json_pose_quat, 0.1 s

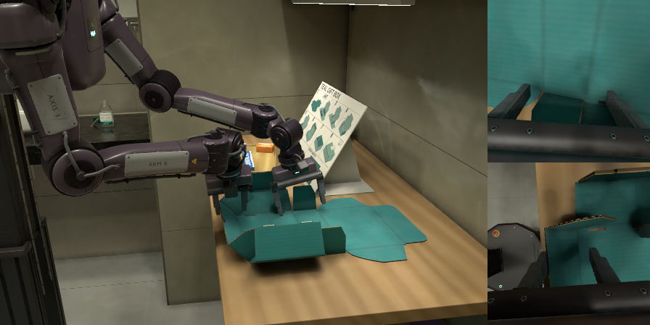R 399 85 52, 5 34 -94, 100 2 7, 58. L 594 120 27, 20 0 -98, -98 -2 -20, 109. Base. Camera 318 -960 556, 10 93 -34, 99 -12 -3
{"right": {"position": [0.399, 0.085, 0.052], "rotation": [0.100, -0.685, -0.707, -0.144], "gripper": 0.058}, "left": {"position": [0.594, 0.120, 0.027], "rotation": [0.071, -0.711, 0.696, -0.075], "gripper": 0.109}, "base": [0.000, 0.000, 0.000]}

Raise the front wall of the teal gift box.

{"right": {"position": [0.405, 0.085, 0.058], "rotation": [0.101, -0.685, -0.707, -0.143], "gripper": 0.046}, "left": {"position": [0.592, 0.120, 0.018], "rotation": [0.078, -0.711, 0.694, -0.082], "gripper": 0.110}}
